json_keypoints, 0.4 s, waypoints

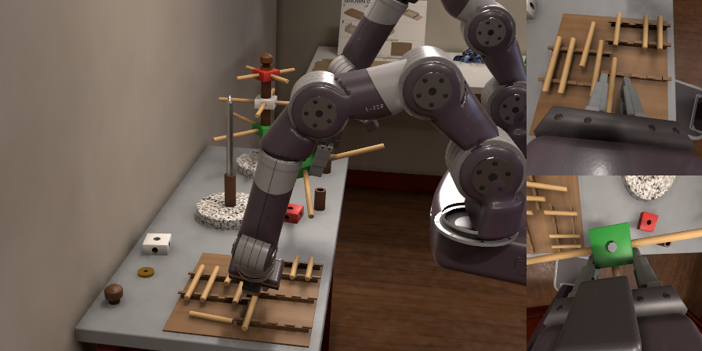R 449 -124 217, 30 -9 -95, 43 -87 22, 57. L 456 161 63, 27 -66 -70, -96 -24 -15, 24. Base. Camera -26 1217 763, 38 -84 -38, -91 -41 1
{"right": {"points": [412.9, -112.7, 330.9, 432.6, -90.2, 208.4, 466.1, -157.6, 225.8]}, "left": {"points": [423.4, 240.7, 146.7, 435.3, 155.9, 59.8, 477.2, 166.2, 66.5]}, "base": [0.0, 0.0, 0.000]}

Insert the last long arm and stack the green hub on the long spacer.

{"right": {"points": [437.2, -135.2, 336.1, 433.6, -107.3, 214.7, 478.2, -157.3, 220.4]}, "left": {"points": [423.7, 243.5, 135.7, 436.7, 159.7, 48.0, 478.5, 170.6, 54.7]}}
